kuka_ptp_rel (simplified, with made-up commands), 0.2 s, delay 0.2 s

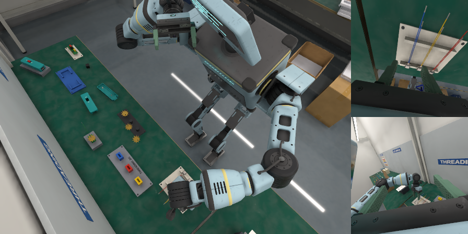R joints 114 34 -23 140 -111 77 53, 383 -69 1254, 60 80 -7, 79 -60 -10, 110. L joints 130 33 -108 68 114 -98 -146, 564 263 856, -37 -1 -93, 1 -100 0, 55. Torso joints 332. Base. Camera 768 334 1702, -38 -37 -85, -75 66 6

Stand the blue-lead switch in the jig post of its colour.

L: PTP_REL {A1 -1.03, A2 0.46, A3 -0.05, A4 1.14, A5 -0.90, A6 1.09, A7 0.43}
L: GRIP(22.2)
